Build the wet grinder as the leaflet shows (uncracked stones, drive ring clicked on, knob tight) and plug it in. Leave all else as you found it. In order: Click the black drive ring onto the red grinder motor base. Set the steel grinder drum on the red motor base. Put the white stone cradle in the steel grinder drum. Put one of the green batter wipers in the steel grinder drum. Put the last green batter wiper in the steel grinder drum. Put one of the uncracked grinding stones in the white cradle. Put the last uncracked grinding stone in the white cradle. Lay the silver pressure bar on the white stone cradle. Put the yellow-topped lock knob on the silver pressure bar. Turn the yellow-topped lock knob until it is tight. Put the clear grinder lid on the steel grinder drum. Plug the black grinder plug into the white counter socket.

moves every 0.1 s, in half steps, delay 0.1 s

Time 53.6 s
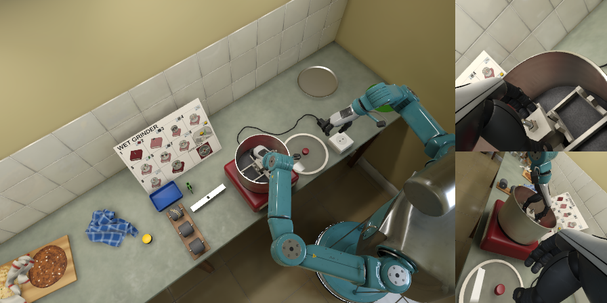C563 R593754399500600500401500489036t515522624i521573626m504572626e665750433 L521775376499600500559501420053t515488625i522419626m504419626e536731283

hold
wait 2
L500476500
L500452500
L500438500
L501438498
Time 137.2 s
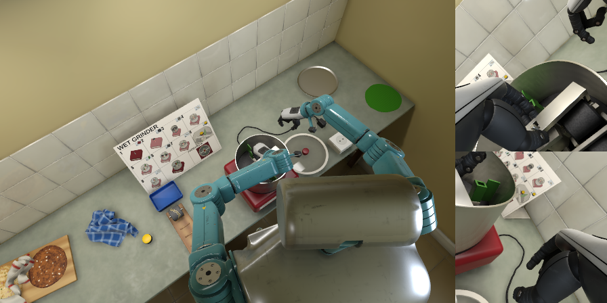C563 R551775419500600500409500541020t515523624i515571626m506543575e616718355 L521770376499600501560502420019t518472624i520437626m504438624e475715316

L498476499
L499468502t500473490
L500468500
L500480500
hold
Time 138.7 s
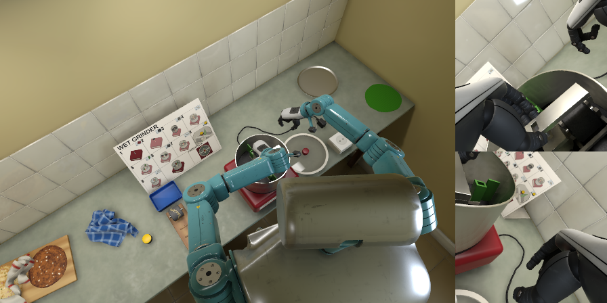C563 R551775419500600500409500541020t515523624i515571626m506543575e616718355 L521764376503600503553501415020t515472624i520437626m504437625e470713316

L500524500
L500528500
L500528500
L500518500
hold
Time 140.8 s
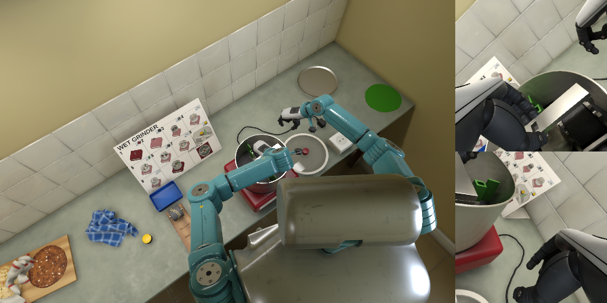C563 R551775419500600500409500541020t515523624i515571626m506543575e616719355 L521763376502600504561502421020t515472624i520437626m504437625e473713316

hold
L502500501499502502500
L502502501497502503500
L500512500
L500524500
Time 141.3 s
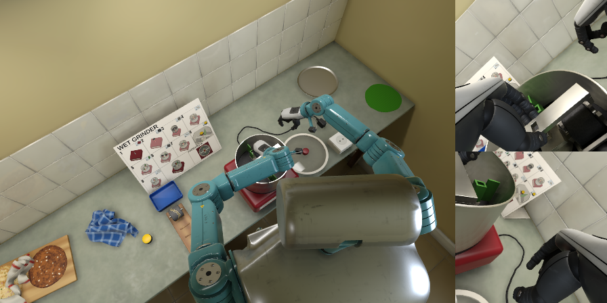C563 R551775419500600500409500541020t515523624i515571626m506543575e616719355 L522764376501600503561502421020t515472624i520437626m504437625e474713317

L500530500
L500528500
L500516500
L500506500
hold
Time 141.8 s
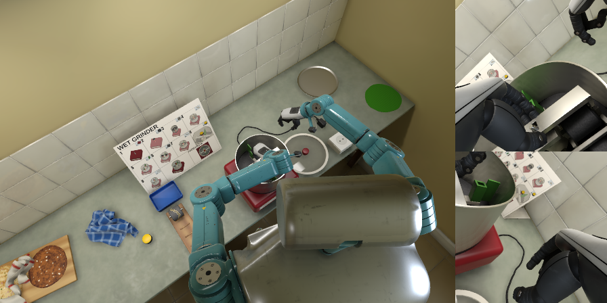C563 R551775419500600500409500541020t515523624i515571626m506543575e616719355 L521770376501600503561502421020t514472624i520437625m504437625e475715315

hold
L502502501
L500508500t503480494i500514495m501506498
Lt501493499i500505499m500502500
Lt500501500i500499500m500499500
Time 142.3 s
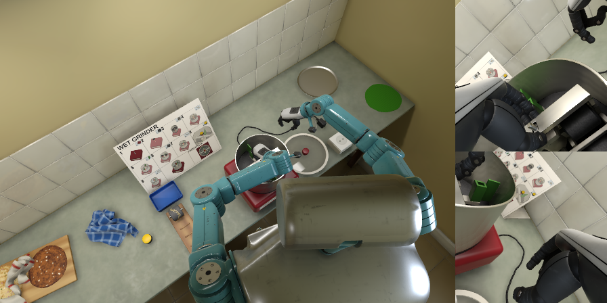C563 R551775419500600500409500541020t515523624i515571626m506543575e616719355 L521771376501600503561502421020t514472624i521438626m504436625e475716315

L502502501t500501500
Lt500502500i500498500m500498500
Lt500502500i500498500m500498500
L500502500t501505500i500493500m500494500
Lt501509500i500486499m500490500
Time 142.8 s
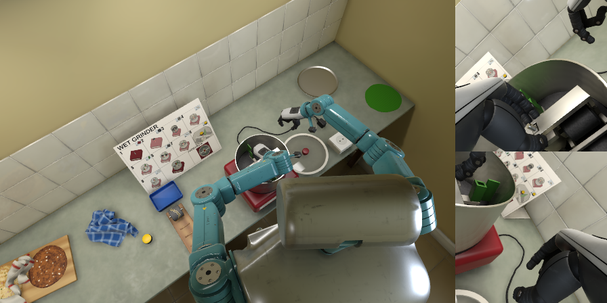C563 R551775419500600500409500541020t515523624i515571626m506543575e616719355 L522771376501600503561502421026t514476624i521435626m504434625e475716315

Lt501507500i500487499m500491500
Lt501504500i500494500m500493500
Lm500498500
hold
hold
hold
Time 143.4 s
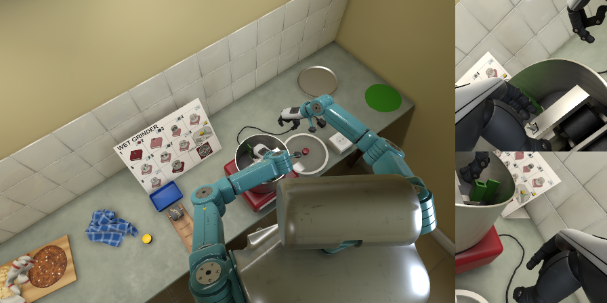C563 R551775419500600500409500541020t515523624i515571626m506543575e616719355 L522771376501600503561502421045t515483624i521423626m504424625e475716315

L500466500
L497434497500502500500t500502500i501498500m500497500e481474513
L478424489500512500500t500508500i501492500m500491500e451468509
L455434476499524502500t500508500i500492500e420472494
L428452462499538502500e388474470
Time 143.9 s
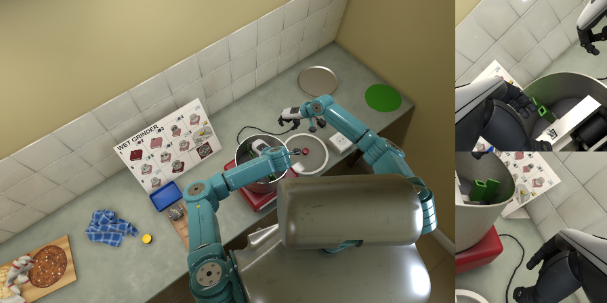C563 R551775419500600500409500541020t515523624i515571626m506543575e616719355 L519759375501600503556502417054t515487624i521418626m504418625e470712317

L410468452497550500500e365472444
L402480446497556500500e360466425
L401484445497556500500e367458410
L401490445497556500500e381452396
L402498446497556500500e399448387
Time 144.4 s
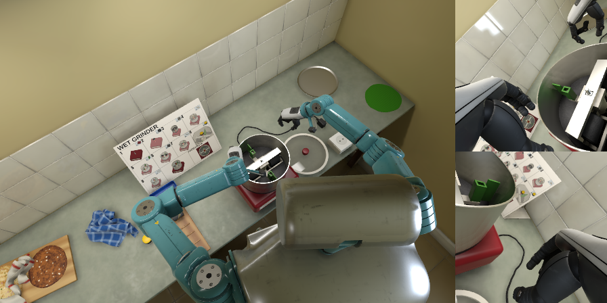C563 R551775419500600500409500541020t515523624i515571626m506543575e616719355 L494751362501600502512502401061t515491624i521415626m504415625e436703301

L401508445497556500500e417446383
L401514445497556500500e434444387
L402520446497556500500e451446396
L404522450500552500500e469450415
L418518459500542500500
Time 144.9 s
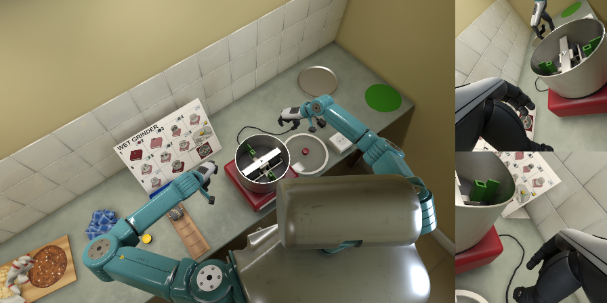C563 R551775419500600500409500541020t515523624i515571626m506543575e616719355 L468754347500600500461500408061t515491624i521415626m504415625e416689272

L437512469500532500500
L467508483500518500500
hold
hold
hold
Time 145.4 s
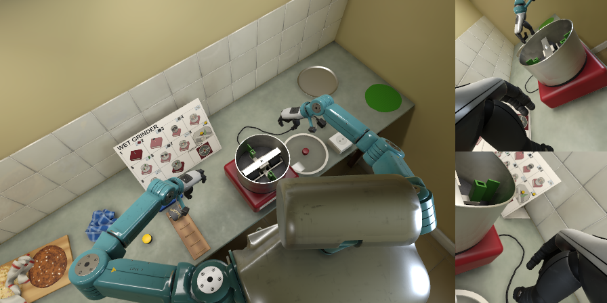C563 R551775419500600500409500541020t515523624i515571626m506543575e616719355 L457757341500600500444500417061t515491624i521415626m504415625e413683262

R500506500 L500506500e501512498
R500520500e495526496 L500518500e504542493
R500536500e492548494 L500536500e504568488
R500546500e492558494 L498548499e504578488
R499548502e494556495 L499548502e506576489
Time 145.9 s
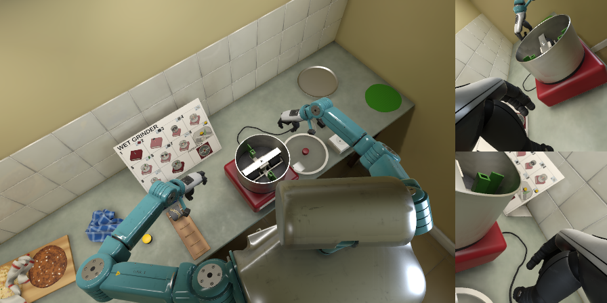C563 R551781419500600500409500541020t515523624i515571626m506543575e615724354 L457762341500600500444500417061t515491624i521415626m504415625e413691260

R500544500e495552496 L500542500500502500500e505572491
R500528500e500544497 L500528500e505560491
Re500526497 Le504540493
hold
hold
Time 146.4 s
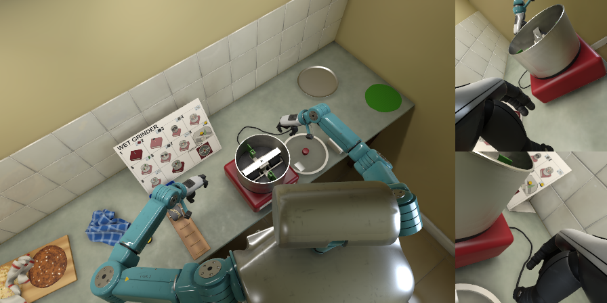C563 R551788419500600500409500541020t515523624i515571626m506543575e614736353 L457770341500600500443500417061t515491624i521415626m504415625e415708258

hold
hold
L477514487
L452526474
L431536462
L420542456
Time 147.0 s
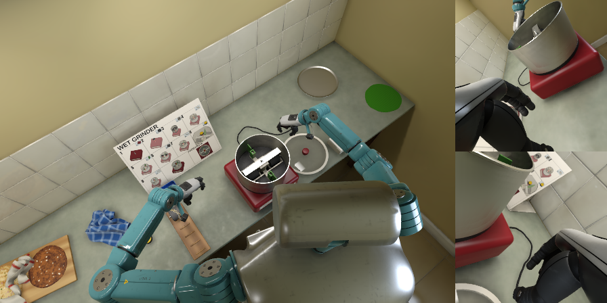C563 R551789419500600500409500541020t515523624i515571626m506543575e614736353 L452773339500600500443500418061t515491624i521415626m504415625e414707254

L415544452
L415544452
L414544453
L414544453
L414544453
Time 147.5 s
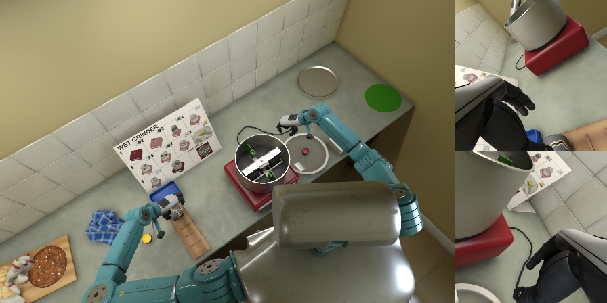C563 R551789419500600500409500541020t515523624i515571626m506543575e614736353 L430784326501600500444500417061t515491624i521415626m504415625e414703245

L416544455500500503500
L417544453
L417544453
L419544454
L422542457
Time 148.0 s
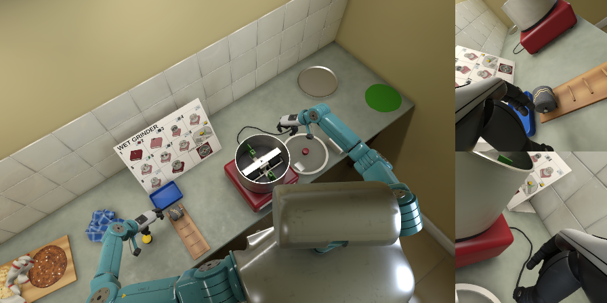C563 R551789419500600500409500541020t515523624i515571626m506543575e614736353 L407796314500600500444500417061t515491624i521415626m504415625e415707244

L440532466
L461522476
L479510488499498502500
hold
hold
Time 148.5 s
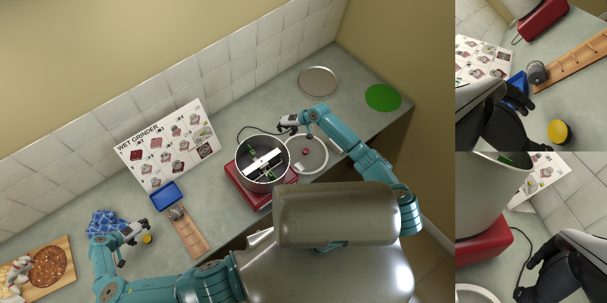C563 R551789419500600500409500541020t515523624i515571626m506543575e614736353 L393803306500600500444500417061t515491624i521415626m504415625e418715248

hold
hold
L507524495
L515546491
L515552491e512528517
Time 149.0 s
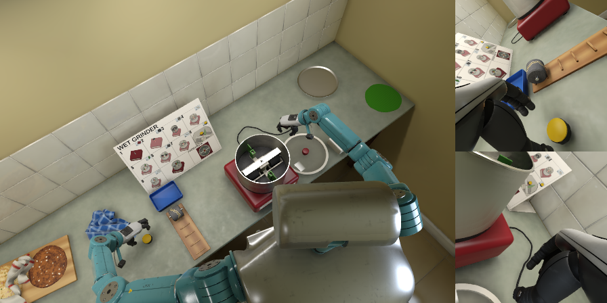C563 R551789419500600500409500541020t515523624i515571626m506543575e614736353 L393805306499600500444500417061t515491624i521415626m504415625e418716248

L508544496
L503538500
L503534500
L500520500
L500506500
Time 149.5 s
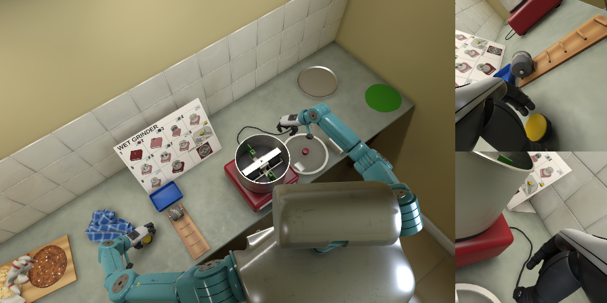C563 R551789419500600500409500541020t515523624i515571626m506543575e614736353 L396817304500600500444500417061t515491624i521415626m504415625e422723253

hold
Lt500496500i500502500m500503500
Lt500494500i500505500m500505500
Lt500494500
Lt500495500i500505500m500505500
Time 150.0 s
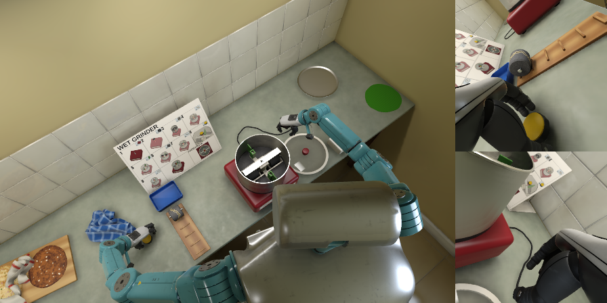C563 R551789419500600500409500541020t515523624i515571626m506543575e614736353 L396818304500600500444500417056t515488624i521417626m504417625e422724254

Lt500496500i500505500m500505500
Lt500496500i500505500m500505500
Lt500496500i500505500m500505500
Lt500496500i500505500m500505500
Lt500496500i500506500m500505500
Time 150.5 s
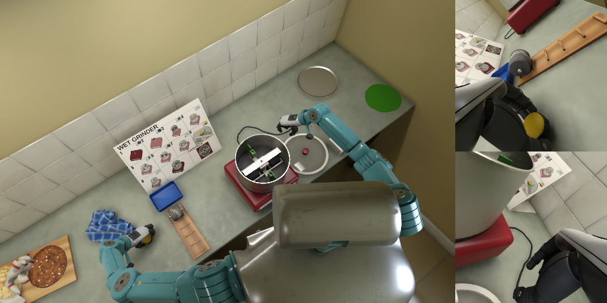C563 R551789419500600500409500541020t515523624i515571626m506543575e614736353 L396818304500600500444500417042t515482624i521425626m504425625e422724254

Lt500496500i500506500m500505500
Lt500501500i500501500m500505500
Lt500495499i500503499m500501500
Lt501487498i500507498m500502499
Lt501485497i500509498
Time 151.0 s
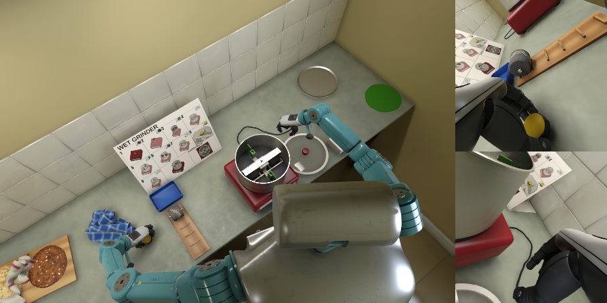C563 R551789419500600500409500541020t515523624i515571626m506543575e614736353 L396818304500600500444500417036t515481624i521429625m504430626e422724254

hold
Lt501486497i500510498m501504499
L500496500m501505499
L500472500i499511498
L500446500t501485497
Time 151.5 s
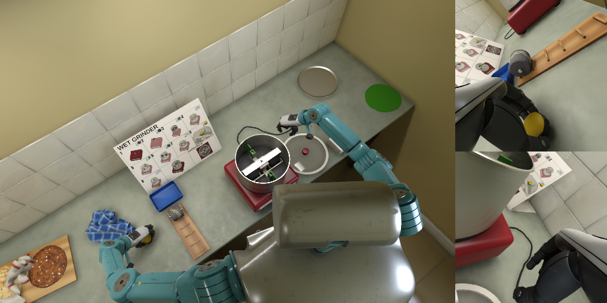C563 R551789419500600500409500541020t515523624i515571626m506543575e614736353 L396817304500600500444500417034t515479624i522429625m504429625e422724254

L501436498m500505498
L500440500
L500464500i500511497
Lt501483496
Li500512497
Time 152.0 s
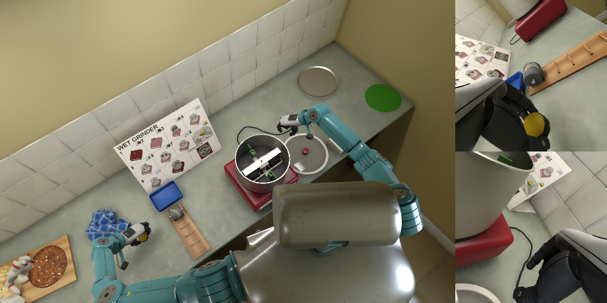C563 R551789419500600500409500541020t515523624i515571626m506543575e614736353 L396804304499600500444499417034t515479624i521429625m504430625e417712245

hold
L501496506t502482496m500506498
L506484531500490500500i499512497
L511470556500478500500
L516458578500470500500t502481496i499513497
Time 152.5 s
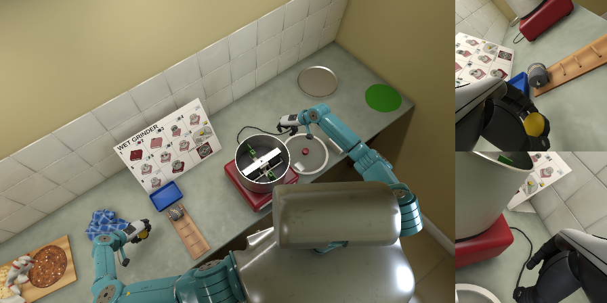C563 R551789419500600500409500541020t515523624i515571626m506543575e614736353 L396802309500600500449500414034t515479624i522429625m504430625e417712245

L519450590500464500500
L520446596501462498500
L521446597501462498500e490478528
L523448596500462500500
L523448596500462500500
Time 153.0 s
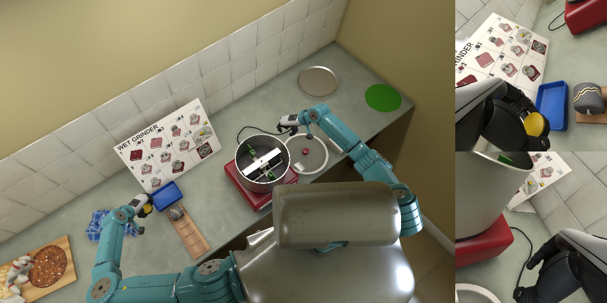C563 R551789419500600500409500541020t515523624i515571626m506543575e614736353 L402788333500600499479499402034t515479624i522429625m504430625e415707250

L529446594501460498500
L537444587500458500500
L552442573502456501500
L568440556502456501500
L583440534502456501500
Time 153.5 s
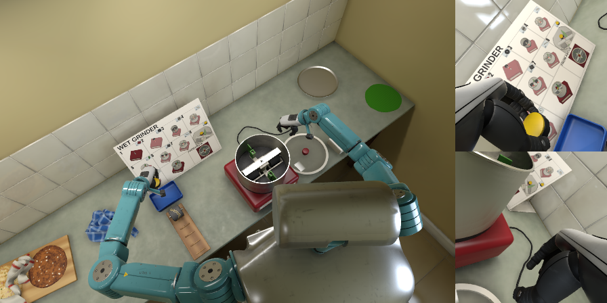C563 R551789419500600500409500541020t515523624i515571626m506543575e614736353 L413773355500600499517499401034t515479624i522429625m504430625e414705261

L590442519502458501500
L595446507500460500500
L598448503500460500500
L597448502500460500500
L597450502500462500500
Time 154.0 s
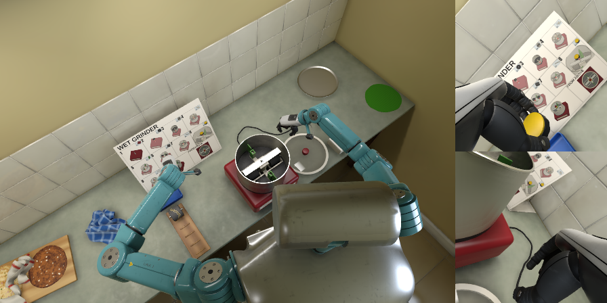C563 R551789419500600500409500541020t515523624i515571626m506543575e614736353 L438758359499600500553501415034t515479624i522429625m504430625e416709271

L598450500498464499500e538512590
L595452500498464499500e545508596
L577462501498470499500e544506582
L556474501497480500500e535498562
L528488500497490500500e519492534
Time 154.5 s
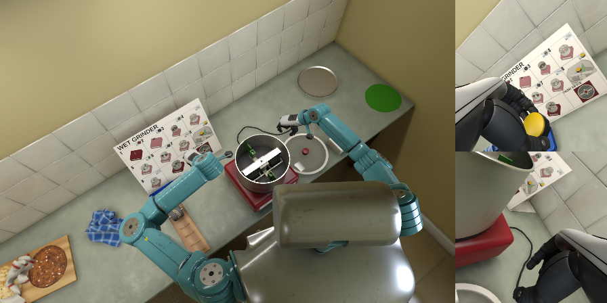C563 R551789419500600500409500541020t515523624i515571626m506543575e614736353 L461746359499600501576501435034t515479624i522429625m504430625e426712293

hold
L501502498
hold
B500499500
B500494503
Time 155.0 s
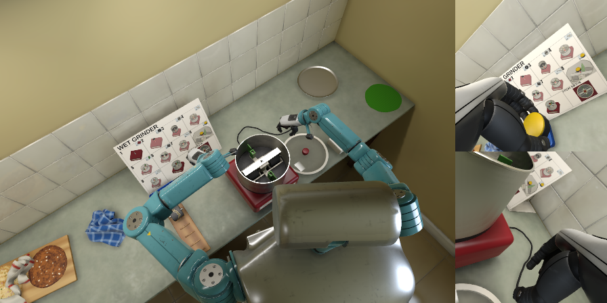C563 R551789419500600500409500541020t515523624i515571626m506543575e614736353 L463745359499600500578501437034t515479624i522429625m504430625e429711297

B500485507
B500474511
B500464514
B500456518
B501449522
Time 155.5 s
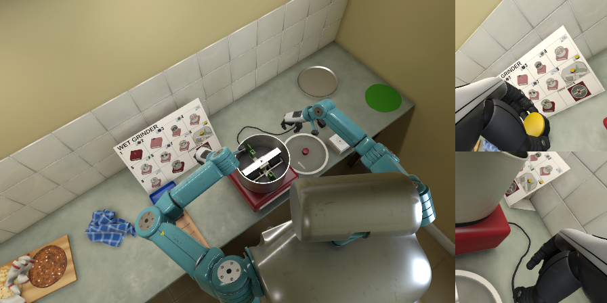C563 R557789424500600500407500538020t515523624i515571626m506543575e621736359 L472745361499600500580500440034t515479624i522429625m504430625e438711297

B501443525
B501438526
B501435527
B501435527
B501436527
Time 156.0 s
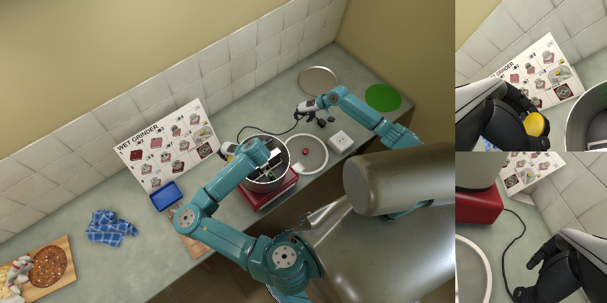C563 R573789438500600500404500528020t515523624i515571626m506543575e642736379 L495745366499600500586500448034t515479624i522429625m504430625e465711299

B501439526
B501443524
B501449522
B500456519
B500465515
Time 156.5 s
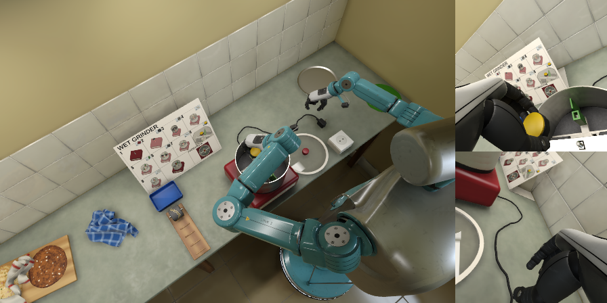C563 R587789453500600500402500519020t515523624i515571626m506543575e662736401 L515745374499600500590501457034t515479624i522429625m504430625e493711305

L497500497 B500475511
B500485507
hold
hold
hold
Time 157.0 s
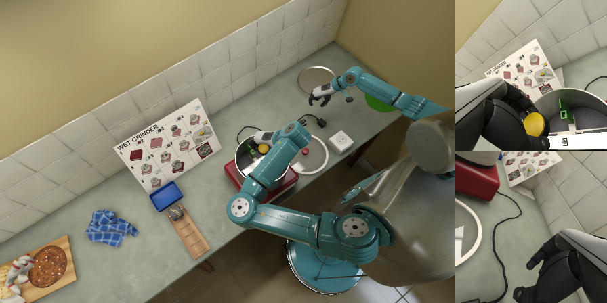C563 R590789457500600500401500516020t515523624i515571626m506543575e668736410 L521745376499600500591501459034t515479624i522429625m504430625e504711307

hold
hold
hold
hold
L500504500
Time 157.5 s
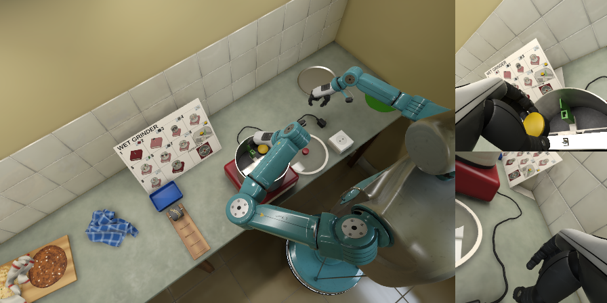C563 R590789457500600500401500516020t515523624i515571626m506543575e668736409 L521745376499600500591500459034t515479624i522429625m504430625e503711307

L500524500
L501546498
L500554497501500498500
L500554497
L498546499
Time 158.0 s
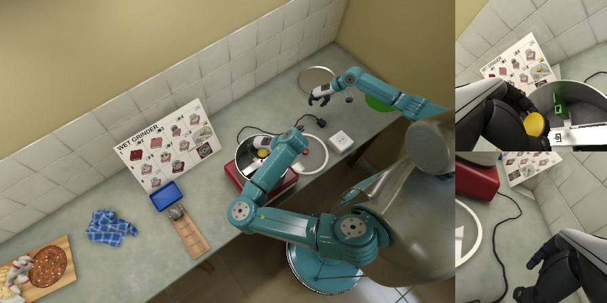C563 R590789457500600500401500516020t515523624i515571626m506543575e668736409 L521754376500600500591500459034t515479624i522429625m504430625e504715305

L500538500
L500524500
hold
hold
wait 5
L500506500
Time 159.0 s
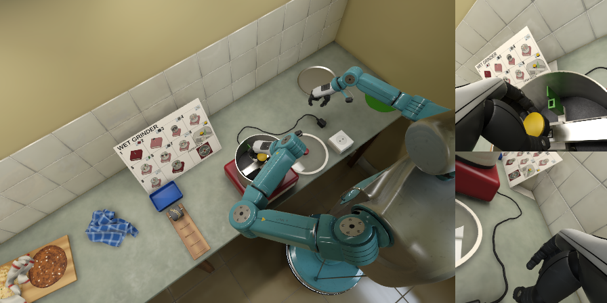C563 R590789457500600500401500516020t515523624i515571626m506543575e668736409 L521761376500600500591500459034t515479624i522429625m504430625e506718303

L500514500
L500518500
L500518500
L500516500
L500516500
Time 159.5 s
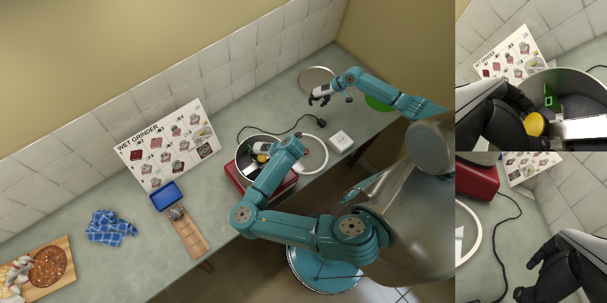C563 R590789457500600500401500516020t515523624i515571626m506543575e668736409 L521764376500600500591500459034t516479624i522429625m504430625e506720302

L500510500
hold
hold
L500502500500524500500t503477494i498516496m501507498e485484483
L500502500500548500500t504465488i498523493m501511497
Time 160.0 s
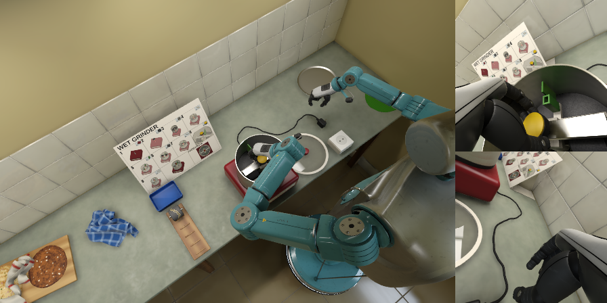C563 R590789457500600500401500516020t515523624i515571626m506543575e668736409 L521766376500600500591500457034t516479624i521430625m504430625e506721302

L500502500500572500500t504463486i499525491
L503502500500590500500t504462485m501512496
L503502500500600500500
L503502500500604500500t502463486i499526491e479450447
L504504498500600497500
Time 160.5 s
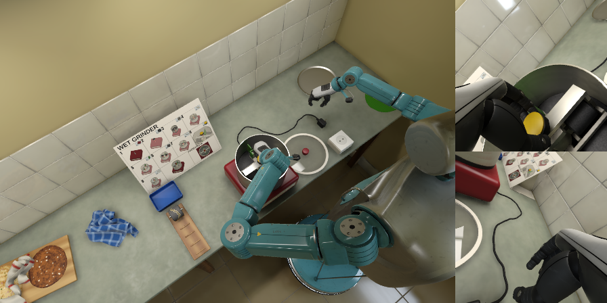C563 R590789457500600500401500516020t515523624i515571626m506543575e668736409 L521766376499600500536500407032t518478624i521430625m504431625e500712288

L504504498500594497500e484442492
L504502498501586498500e486442511
L501502498501576498500
L501502498500572500500
L501502498500576500500
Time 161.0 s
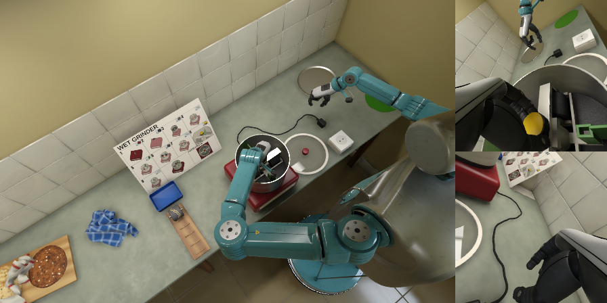C563 R590789457500600500401500516020t515523624i515571626m506543575e668736409 L522766375500600500458500409032t517478624i521430625m504430625e496699286

L501502498498584499500
L501502498498590499500
L501502498500598500500e516512578
L503502497500604500500
L503502497499604502500
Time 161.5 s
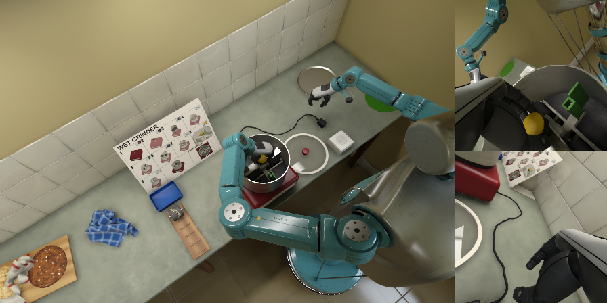C563 R590789457500600500401500516020t515523624i515571626m506543575e668736409 L521766375500600501405500469032t517478624i521430625m504430625e498702300

L501502498499604502500
L500502497499606502500e544492595
L500502497497604500500
L500502497497598503500
L500502497499584502500t501463486i499525492
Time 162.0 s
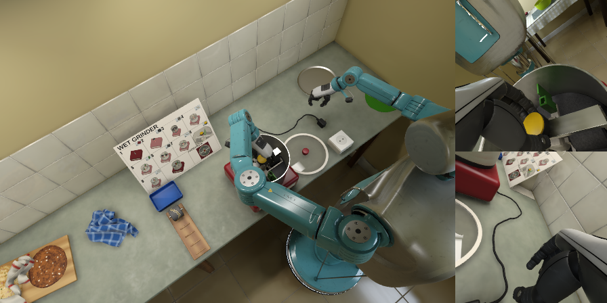C563 R590789457500600500401500516020t515523624i515571626m506543575e668736409 L521766375501600501420500559032t517478624i521430625m504431625e509702324

L500502497499562502500
L500502497499540502500
L503502497497520503500
hold
hold
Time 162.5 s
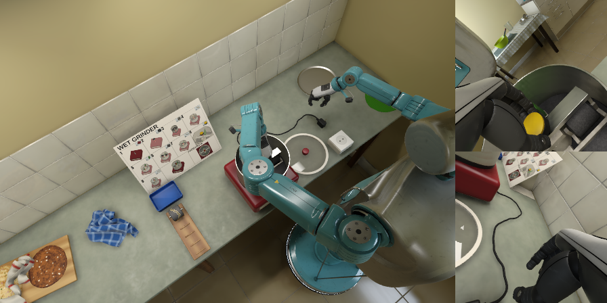C563 R590789457500600500401500516020t515523624i515571626m506543575e668736409 L521766375501600500450500587032t517478624i521430625m504431625e514701331

Lt499478494i500514496m501507498
Lt500498500i500501500m500501500
Lt500501500i500499500m500499500
L500502497t500501500i499498500m500498500
Lt500500499i499498500m500497500
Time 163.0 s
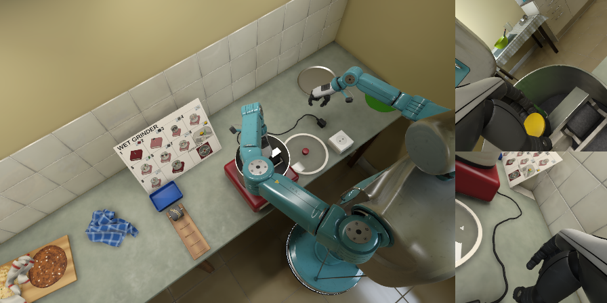C563 R590789457500600500401500516020t515523624i515571626m506543575e668736409 L521766375500600500450500587037t517482625i521429626m504430625e514701331

Lt500501500i500497500m500497500
Lt499505500i500493500m500492500
Lm500494500
Lt498503500
Lt499500500
